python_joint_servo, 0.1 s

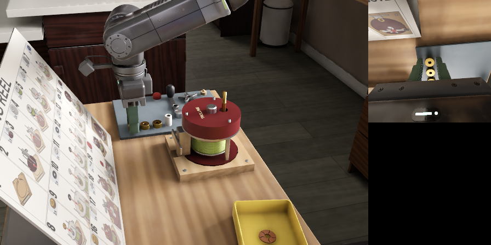R joints -11 70 45 0 65 -15, 753 71 23, 0 0 -100, 44 -90 0, 29. Torso joints 471. Camera 480 811 515, 17 -83 -53, -98 -21 1
arm.servo_j([-0.195, 1.219, 0.789, 0.000, 1.133, -0.262])
arm.gripper.move(0.029)
torso.move(0.471)

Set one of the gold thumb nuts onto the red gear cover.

arm.servo_j([-0.195, 1.222, 0.787, 0.000, 1.130, -0.263])
